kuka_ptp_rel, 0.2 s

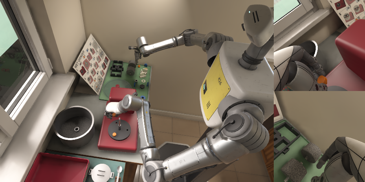R joints 6 64 -27 97 38 -79 106, 494 -599 132, -2 25 -97, 16 -96 -25, 11, tips 15 32 135, 17 69 136, 7 47 80, -11 43 71. L joints 34 18 -60 106 7 -84 66, 566 -29 184, -2 -6 -100, -99 15 1, 14, tips 16 -36 134, 25 -66 135, 7 -65 135, -11 -61 131. Torso joints 900. Base. Camera 433 550 1101, 2 -65 -76, -99 -12 8

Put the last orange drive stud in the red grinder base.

R: PTP_REL {A1 -0.85, A2 -0.69, A3 -3.96, A4 -5.95, A5 -8.65, A6 5.23, A7 1.11}
R: GRIP(10.7)
L: PTP_REL {A1 0.71, A2 -1.81, A3 -5.20, A4 -4.63, A5 -4.02, A6 -1.00, A7 -0.89}
L: GRIP(0.1)
